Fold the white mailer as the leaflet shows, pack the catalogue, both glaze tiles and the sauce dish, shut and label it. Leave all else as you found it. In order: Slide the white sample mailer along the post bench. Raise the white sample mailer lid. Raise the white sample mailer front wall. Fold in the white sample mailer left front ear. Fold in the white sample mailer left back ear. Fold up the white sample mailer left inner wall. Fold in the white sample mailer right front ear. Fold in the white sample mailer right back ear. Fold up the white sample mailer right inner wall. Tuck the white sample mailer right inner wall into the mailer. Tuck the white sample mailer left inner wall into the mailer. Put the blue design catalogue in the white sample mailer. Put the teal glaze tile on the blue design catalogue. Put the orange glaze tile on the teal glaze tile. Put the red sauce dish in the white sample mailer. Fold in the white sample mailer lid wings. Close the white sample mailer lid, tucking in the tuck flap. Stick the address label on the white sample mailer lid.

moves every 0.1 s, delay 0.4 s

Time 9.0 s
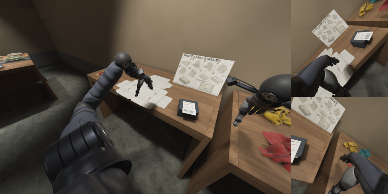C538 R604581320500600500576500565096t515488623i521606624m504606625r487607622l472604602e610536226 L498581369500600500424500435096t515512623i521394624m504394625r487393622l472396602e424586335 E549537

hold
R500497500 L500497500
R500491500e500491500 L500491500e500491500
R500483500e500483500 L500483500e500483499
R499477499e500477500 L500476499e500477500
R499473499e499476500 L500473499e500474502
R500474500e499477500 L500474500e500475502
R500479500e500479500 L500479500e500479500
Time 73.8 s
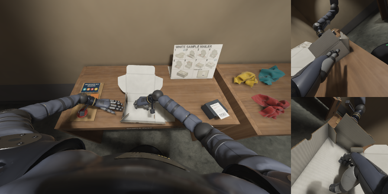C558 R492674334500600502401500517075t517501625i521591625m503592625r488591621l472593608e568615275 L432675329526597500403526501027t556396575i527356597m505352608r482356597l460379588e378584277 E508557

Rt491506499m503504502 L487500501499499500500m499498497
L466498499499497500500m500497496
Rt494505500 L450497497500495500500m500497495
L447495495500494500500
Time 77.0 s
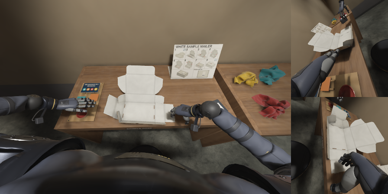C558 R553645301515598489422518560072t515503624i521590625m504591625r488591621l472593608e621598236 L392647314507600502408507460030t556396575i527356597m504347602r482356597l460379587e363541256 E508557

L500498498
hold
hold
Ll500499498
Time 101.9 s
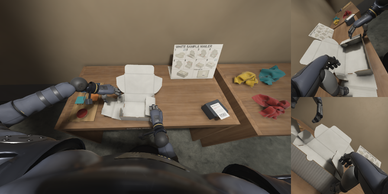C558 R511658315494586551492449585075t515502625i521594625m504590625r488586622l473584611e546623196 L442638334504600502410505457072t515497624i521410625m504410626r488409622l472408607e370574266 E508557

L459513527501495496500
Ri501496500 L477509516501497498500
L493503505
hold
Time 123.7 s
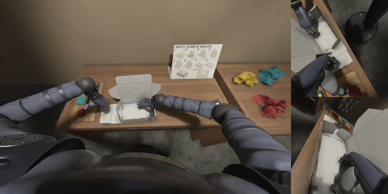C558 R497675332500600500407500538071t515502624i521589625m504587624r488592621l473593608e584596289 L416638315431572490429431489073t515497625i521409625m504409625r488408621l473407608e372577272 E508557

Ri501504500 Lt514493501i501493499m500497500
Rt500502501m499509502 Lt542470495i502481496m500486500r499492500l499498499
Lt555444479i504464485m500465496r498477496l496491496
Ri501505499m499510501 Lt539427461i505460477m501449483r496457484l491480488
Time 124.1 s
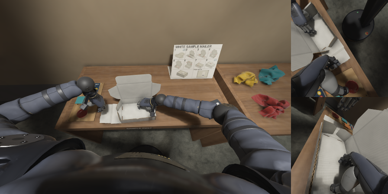C558 R497674332499600500407499538071t515503624i521589626m504589625r488592621l473593608e584596289 L415638315430571490430429490073t515497625i521409625m504409625r488408621l473407608e371576272 E508557

Lt498426453i503473482m501458481r496462482l490476482
Ri500500499m499511501 Lt483451467i502487490m501475482l492480482
Ri499497500m499512502 Lt488479485i501493493m500490490r498490491
Lt493495497r499493493
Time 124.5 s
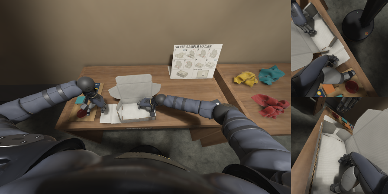C558 R497674332499600500407499538073t515502624i521592626m504589625r488592621l473593608e585596289 L415638315430571490430429490061t567457614i524380616m504383624r486391619l470401605e372576272 E508557

Rt500503500m499513502 L500502503500499500500t496499501
Ri500497500 L499508504501488498500i500499498
Rm499514502 L499515504502475496500t498499500
Rt500504501i500497501 L500519504502468495500
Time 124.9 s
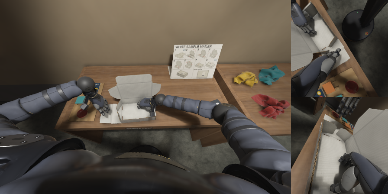C558 R497674332500600500407500538073t515502625i521593625m504589624r488592621l473593608e584596290 L415638315430571490430429490029t560397574i526359599m505348603r483359601l461378586e372576272 E508557

Ri500497501m499515503 L502520505502468495500
L506521505503469495500
L511524504503471495500
Rm499516502 L519528502503477495500
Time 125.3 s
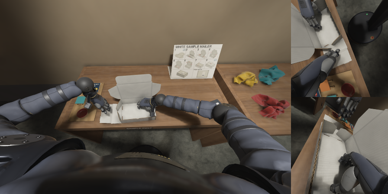C558 R497675332500600500407500538073t515502624i521592625m504589624r488592621l473593608e584596290 L415642315437574475432432472029t556396574i527357597m504347602r482355597l460378585e371576271 E508557

Rt500503500 L526530500504484496500
Rm499516501 L531521499503491497500
Rm499517501 L533508499
Ri499500500 L532502504
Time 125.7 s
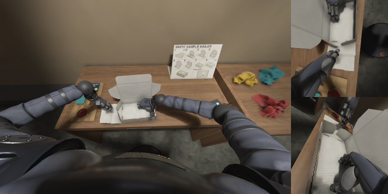C558 R497674332500600501407499538071t515503625i521589626m504589625r488592621l473593608e584596290 L420651315458579455447439441029t556396574i527357597m504347602r482355597l460378585e372579269 E508557

Rm499517501 L529501507
Rm499517501 L526501511
Rt500503500m499517501 L523502514i501500500
Ri500501500m499518501 L518502517
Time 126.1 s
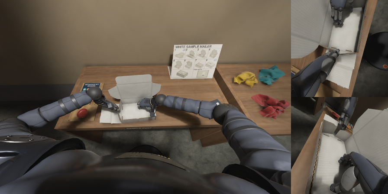C558 R498674332500600501407499538071t515503624i521590626m504590625r488592621l473593608e585596290 L433658314467582453452443433029t556396574i526357597m504347602r482355597l460378585e377589270 E508557

L513501519
L507501515m501499500
Rt500502500i500501499
L500502505m500499499r500499498
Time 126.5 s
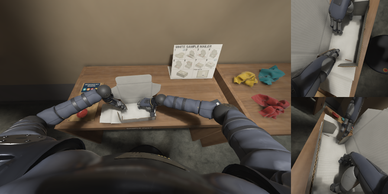C558 R498674332500600501407499538071t515503624i521590626m504590625r488592621l473593608e585596290 L444658317466582453452442434028t556396574i527357597m504348603r482355597l460378585e385596275 E508557

Rm499518501 Li500499500l499499499
Lr500497497
Lr500497497
Ri500500501 Li500500499r500496495l499499498
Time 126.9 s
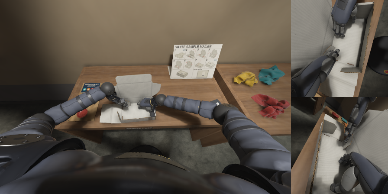C558 R498674332500600501408499538072t515504624i521591625m504590625r488592621l473593608e585596290 L447658321466582453452442434029t556396574i527357597m505347603r482357600l461378586e389599279 E508557

Rt499501501 L499500503i500501500r500497496
L495489495501501499500r500496495
L491475487502502498500l500499499
L487469484505502496500
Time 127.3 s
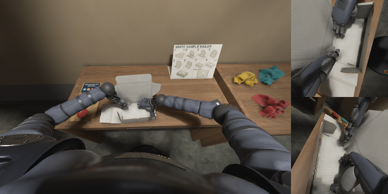C558 R498674332499600501408499538072t515504624i521591625m504590625r488592621l473593608e585596290 L447658321466582453452442434030t556396574i527356597m504347602r482357600l460378586e389599279 E508557

Rt499501500i500501500m499512501 L484471487508502494500r500501501
Rt500506500i500499500m500499500 L480480489512503490500r500501502l500501501
Rt500512500i500495500m500493500 L478489491515503487500r500501502
Rt501521500i500491500m500491500 L484496494511502491500
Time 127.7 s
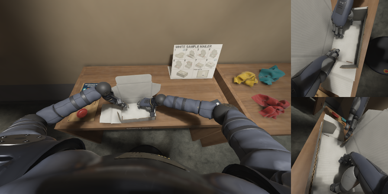C558 R497674332500600501408499538074t515503625i521591626m504594625r488592621l473593608e585596289 L445651317467584456450445433029t556396574i527357597m504347602r482354595l460377584e385596277 E508557

Rt501521500 L494499499
Rt501517500i500493500
Rt501510500i501495500
Rt500505500i501496500m500497500
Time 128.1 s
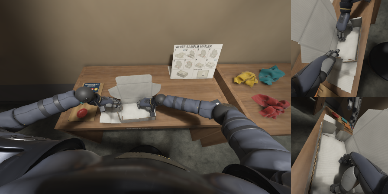C558 R497674332500600500408499538076t515501624i520591625m504595625r488592621l473593608e585596289 L437643312479594475441467426029t556396574i527357597m504346602r482354597l460378585e370577264 E508557

Rt500501501i500498501m500498501
Rt500498501i500499501m500499501 L492501501497505502500
Rt500498500 L478500500492515509500
Rt500497500i501500500 L467500501489523514500
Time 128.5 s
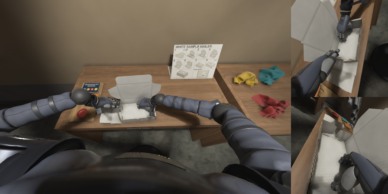C558 R497674332500600500407500538066t515509624i521590625m504591624r488592621l473593608e584596289 L437643312480595476440469426029t556396574i527357597m504346602r482355597l460378585e367572262 E508557

Rt500496500 L466501501488527516500
Ri501501500m500500501 L473507502488527516500
Rt500496500 L485519505490527515500
L499528509493525513500
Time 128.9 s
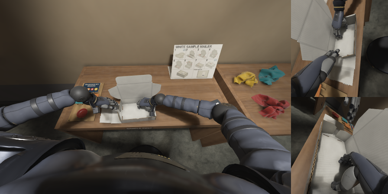C558 R497674332500600500407500538066t515509625i520589626m504590625r488592621l473593608e584596290 L430642311468591473434459438029t556396574i527357597m504346602r482355597l460378585e367571263 E508557

L513529511496520511500
L523523512498514507500
Rt500496500 L530512512499507503500
L532504510
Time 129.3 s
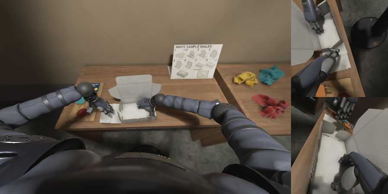C558 R497674332500600500407500538066t515508624i521589625m504590625r488592621l473593608e584596290 L420647312440577479428436474029t556396574i527357597m504346602r482355597l460378585e371577268 E508557

L530501505
L528501499i500501501
L526501496
L524501493i499500501
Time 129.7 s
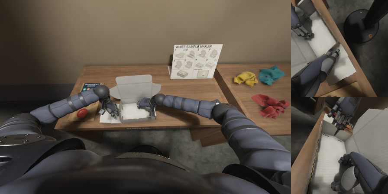C558 R497674332500600500407500538066t515508624i521589625m504590625r488592621l473593608e584596290 L429654316430571488430429488029t556396574i527357597m504346602r482355597l460378585e382592276 E508557

L520501489i499500501l500500501
L514501489i500499499
L507501494i501498498l501500500
Ll500500499
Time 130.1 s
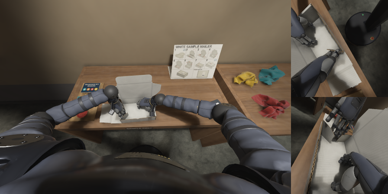C558 R497674332500600500407500538066t515508624i521589625m504590625r488592621l473593608e584596290 L441654315430571488430429488029t556396574i527358598m504346602r482355598l460378585e390598280 E508557

Rt500495500 Li501498497
Li501498497
Li502498497
Li502499499
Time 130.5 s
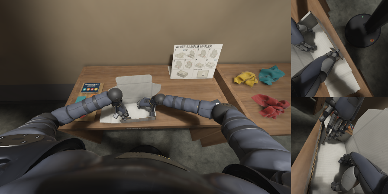C558 R497674332500600500407500538066t515508624i521589625m504590625r488592621l473593608e584596290 L446654311430571488430429488029t556396574i526357598m504346602r482355598l460378586e393601280 E508557

hold
L497494505
L491480512i501501501
L486468516
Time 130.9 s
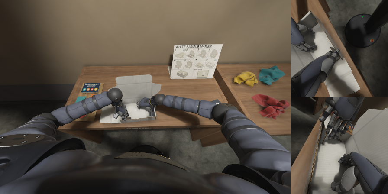C558 R497674332500600500407500538066t515508624i521589625m504590625r488592621l473593608e584596290 L446654311430571488430429488030t556396574i527355595m504346602r482355598l460377585e393601280 E508557

L485462514i500501501
L476471508500500498500e476472498
L457492504501501493500e458459477
L441509501501501489500i499500500
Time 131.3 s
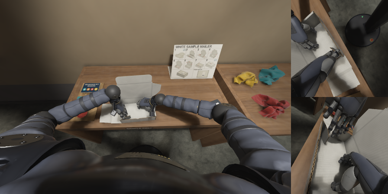C558 R497674332500600500407500538066t515508624i521589625m504590625r488592621l473593608e584596290 L443648314430571488430429488030t556396574i527356596m504346602r482355598l460377585e391599281 E508557

L435515499501501487500
L436516500502501486500
L438516502502501486500
L450512503502501489500
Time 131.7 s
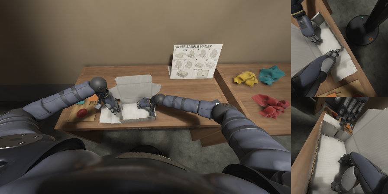C558 R497674332500600500407500538066t515508624i521589626m504590625r488592621l473593608e584596289 L429640316435576489425435488030t556396574i527356597m504346602r482355598l460377585e380587278 E508557

L474506504
L494503503
hold
L501501502
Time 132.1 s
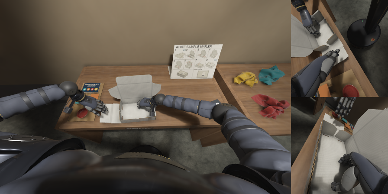C558 R497674332500600500407500538066t515508624i521589625m504590625r488592621l473593608e584596290 L403647315451587492414451487030t556396574i527356597m504346602r482355598l460377585e365561262 E508557

L491505501500500497500
L470515501500500492500
L458530501501501487500
L464547501503500484500
